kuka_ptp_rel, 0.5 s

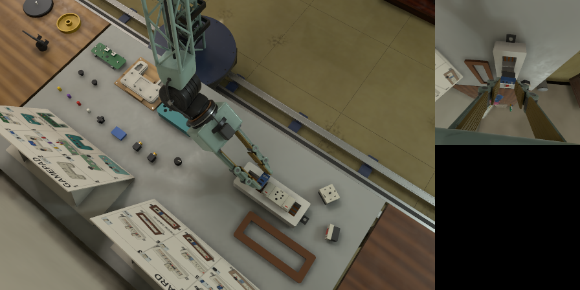R joints 49 61 103 -62 -42 -158, 791 -579 105, 78 -1 -63, 4 100 4, 44. Torso joints 228. Base. Camera 925 -902 1124, -26 30 -92, 80 60 -3

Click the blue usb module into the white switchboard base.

PTP_REL {A1 -0.07, A2 0.32, A3 -0.35, A4 0.10, A5 0.14, A6 -1.86}
GRIP(34.9)
